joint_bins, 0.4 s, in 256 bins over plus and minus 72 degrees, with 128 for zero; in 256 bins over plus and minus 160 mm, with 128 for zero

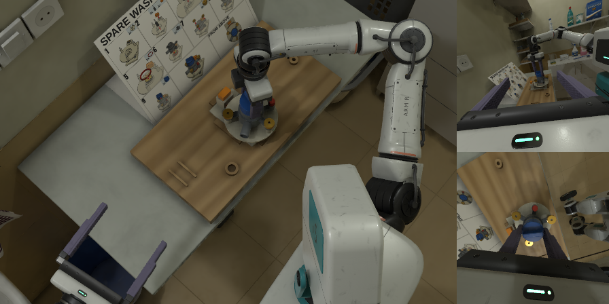R joints 133 57 -124 103 -67 88 166, 439 -313 167, 1 1 -100, -80 60 0, 54. L joints 39 38 -5 109 -60 76 -42, 432 108 329, 7 -100 -7, -99 -6 -9, 128. Torso joints 343. Camera 90 216 1493, 22 -28 -93, -81 -58 -2

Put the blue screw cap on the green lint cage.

128 128 128 128 128 128 128 138 128 128 128 128 128 128 128 255 128
